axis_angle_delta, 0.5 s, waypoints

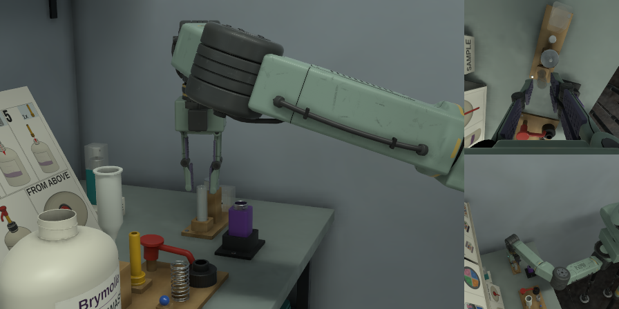R 746 -192 100, 0 -1 -100, -95 -33 0, 31. Base. Camera 261 782 425, 39 -89 -25, -92 -40 0

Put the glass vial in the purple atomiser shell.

position: 0.0 0.0 0.0; rotation: -0.78 -0.48 -0.40 0.1; gripper: 1.4
base: 0.0 -0.1 0.0
